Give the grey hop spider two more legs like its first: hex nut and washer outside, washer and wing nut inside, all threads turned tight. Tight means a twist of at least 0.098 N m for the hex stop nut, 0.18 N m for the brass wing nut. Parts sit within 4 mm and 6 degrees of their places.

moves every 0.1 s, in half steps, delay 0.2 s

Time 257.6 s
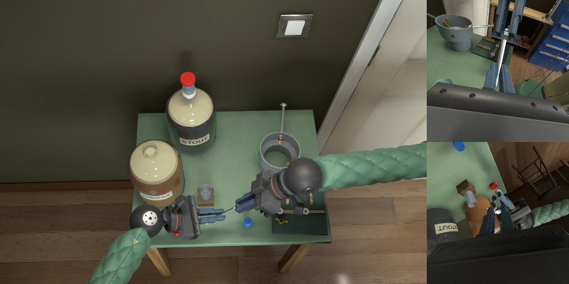C563 R518775340430571486482465408013e681750359 L509787338592534519520500402008e412753211

R502498499422580483500
R502496499423578485500
R501498498421580486500
R504496499423580485500e489512499
R502496499420580484500
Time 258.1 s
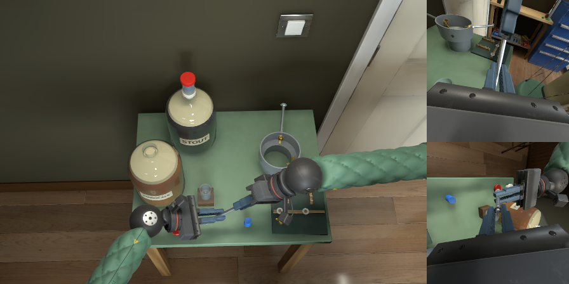C563 R518775340430570486431429485013e681753359 L509787338592534519520500402008e412752211

R501496498421580486500
R501498498425576487500
R503496497433570486500
R502496499454548491500
R502498499478522496500
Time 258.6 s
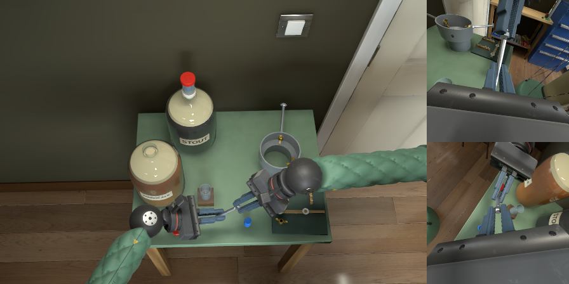C563 R518775339430570486445460574013e680757358 L509787338592534519520500402008e412753211

hold
hold
R503496497505498503510
R503496497526478505509e494492502
R502496499548452509500
